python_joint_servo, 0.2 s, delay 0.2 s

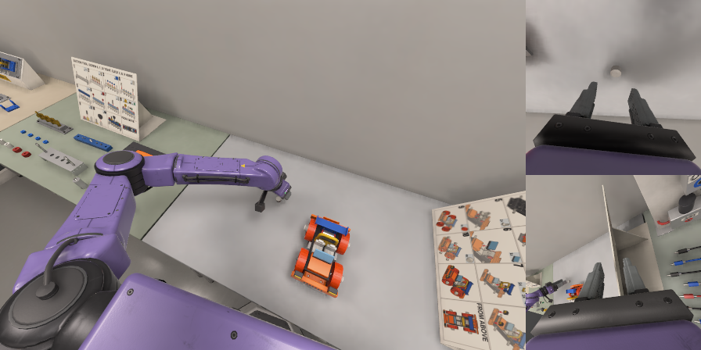R joints 115 115 87 93 87 92 -31, 402 -610 1151, 66 31 -68, -11 -86 -50, 36. L joints 74 41 87 108 -104 -76 74, 527 84 910, 39 -16 -91, 38 93 0, 57. Torso joints 812. Base. Camera 122 22 1521, 59 19 -79, 30 -95 0
right.servo_j([2.002, 2.002, 1.513, 1.618, 1.521, 1.598, -0.535])
right.gripper.move(0.036)
left.servo_j([1.289, 0.712, 1.517, 1.880, -1.821, -1.325, 1.286])
left.gripper.move(0.057)
torso.move(0.812)
base.move(0.000, 0.000, 0.000)

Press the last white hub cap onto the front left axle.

left.servo_j([1.264, 0.704, 1.498, 1.860, -1.864, -1.289, 1.281])
left.gripper.move(0.041)
